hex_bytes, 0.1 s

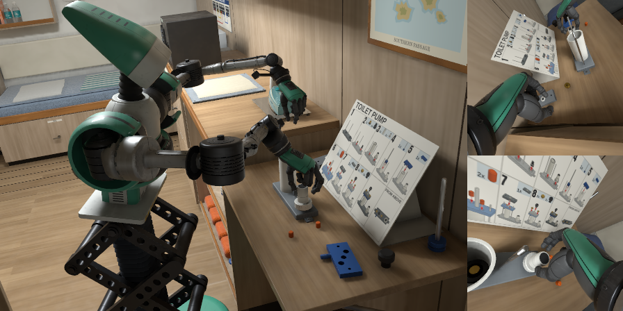R 146 659 1141, 0 100 1, 95 0 -32, 44, tips 15 16 124, 24 75 125, 6 76 125, -10 41 63, -21 39 56. L 155 577 1499, -1 100 -1, -56 0 83, 11, tips 15 -28 124, 15 -66 126, 6 -44 74, -10 -40 66, -22 -39 60. Base. Camera 1550, -4 42 91, 100 10 0

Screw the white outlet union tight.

8087FA8067FB80758F8B280080080080080080080080080080180281280180180E800800800800800800E09800800800800800800800800800800800800800800800800800800
